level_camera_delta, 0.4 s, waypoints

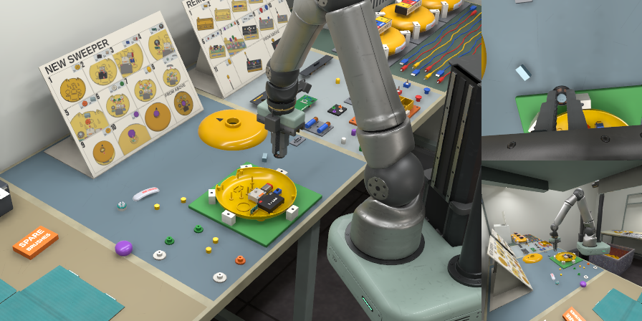R 100 1043 1523, 0 100 0, 78 0 -62, 12. Base. Camera 1112, 0 58 82, 100 0 0

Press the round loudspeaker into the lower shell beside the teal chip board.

R436501386500501500489 B500500500
